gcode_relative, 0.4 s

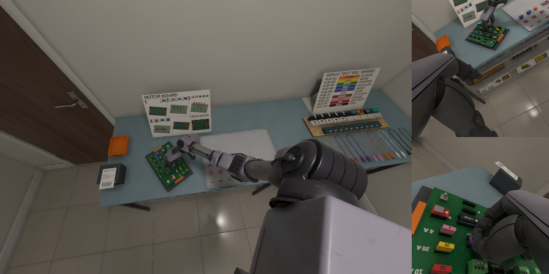R 505 -264 43, 5 15 -99, 71 69 15, 0, tips 15 42 123, 22 62 126, 5 46 121, -12 43 55, -28 40 51. L 346 279 369, -23 8 -97, -55 81 20, 96, tips 15 12 123, 26 -105 124, 5 -106 125, -16 -106 122, -40 -102 103. Base. Head -64 60. Camera 189 -60 936, 22 -45 -87, -90 -44 0

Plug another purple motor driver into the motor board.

T1 G91 G1 X-0.1 Y-0.3 Z6.6
T1 M100 (thumb) -2.7 -12.8 8.8
T1 M100 (index) 1.1 8.5 4.0
T1 M100 (middle) 0.0 2.3 2.0
